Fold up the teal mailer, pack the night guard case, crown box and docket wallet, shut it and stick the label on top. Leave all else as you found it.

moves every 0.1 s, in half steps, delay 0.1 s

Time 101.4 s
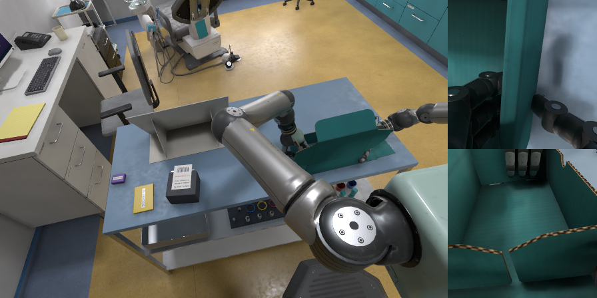C552 R603714412409537484484502599126t500402629i523579643m500576645r477578644e705639367 L550716404531595492407529478012t500516641i523487646m500487646r477486645e489614356

L499498498502500492500t500482493i500519491m500517492r500512495
hold
hold
L503498498496502512500
L503500498494504526500
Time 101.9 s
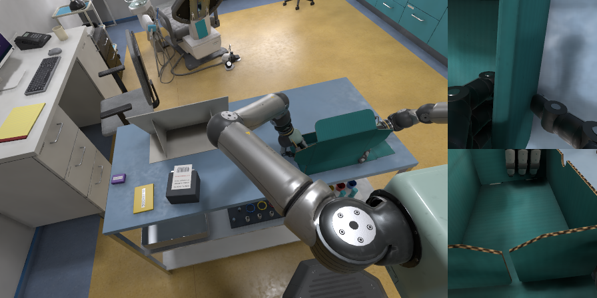C552 R603714412409537484484502599126t500402629i523579643m500576645r477578644e706639367 L550716404535594493408532478011t500515640i523487646m500487646r477486645e486615353

L507502500493504532500
L506504498494502531500
L505508497496502529500
L503512498495502528500
L503516498494502523500t500480491i500515492m500512494r500508496
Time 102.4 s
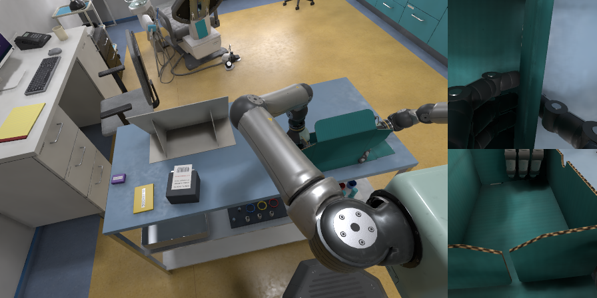C552 R603714412409537484484502599126t500402629i523579643m500576645r477578644e705639368 L550717404507599487402504479009t500517642i523491645m500490644r477489643e502611362

L503518498495502521500
L502520496497502517500t500477488i500510495m500510496r500506498
L502524496497502514500
L502524496497502509500
L504524495
